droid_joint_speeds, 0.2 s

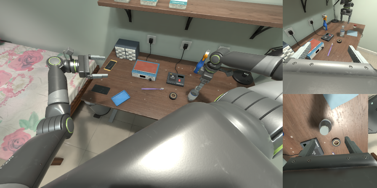R joints -24 82 101 79 -68 153, 308 -579 213, 0 0 -100, -53 85 0, 86. L joints 49 -3 57 76 -93 96, 598 -80 350, -21 -93 -29, -96 25 -12, 110. Torso joints 810. Camera 115 -38 776, 46 -26 -85, -49 -87 0

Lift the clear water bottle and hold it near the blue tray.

[0.06, -0.07, -0.33, 0.10, -0.01, -0.01, 0.25, 0.00, 0.00, 0.00, 0.00, 0.00, 0.00, 0.00, 0.000]
